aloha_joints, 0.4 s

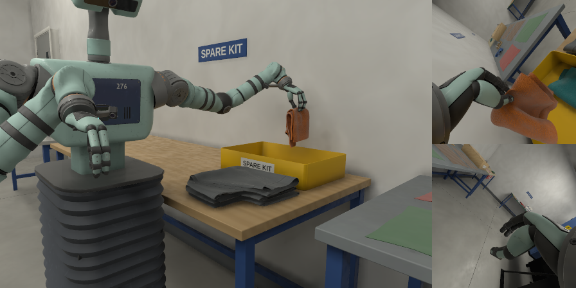R joints 41 34 -25 140 69 -149 115, 450 -169 221, 31 -4 -95, 94 -14 31, 37, tips 13 14 104, 17 64 105, 3 64 105. L joints -22 71 80 61 120 -112 -19, 191 778 281, 16 12 -98, -99 1 -16, 3, tips 14 -32 104, 18 -47 105, 4 -48 105. Torso joints 249. Base. Camera 972 -360 349, -75 65 -16, 66 75 0
[-0.379, 1.232, 1.389, 1.062, 2.102, -1.962, -0.333, 0.04, 0.014, -0.032, 0.104, 0.018, -0.047, 0.105, 0.004, -0.048, 0.105, 0.707, 0.601, -0.443, 2.449, 1.211, -2.609, 1.999, 0.46, 0.013, 0.014, 0.104, 0.017, 0.064, 0.105, 0.003, 0.064, 0.105, 0.249, 0.000, 0.000, 0.000]

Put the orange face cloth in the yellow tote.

[-0.372, 1.277, 1.398, 0.950, 2.064, -1.964, -0.407, 0.00, 0.017, -0.062, 0.087, 0.016, -0.025, 0.094, 0.004, -0.037, 0.099, 0.707, 0.602, -0.443, 2.449, 1.211, -2.609, 1.999, 0.46, 0.013, 0.015, 0.104, 0.017, 0.064, 0.105, 0.003, 0.064, 0.105, 0.249, 0.000, 0.000, -0.001]
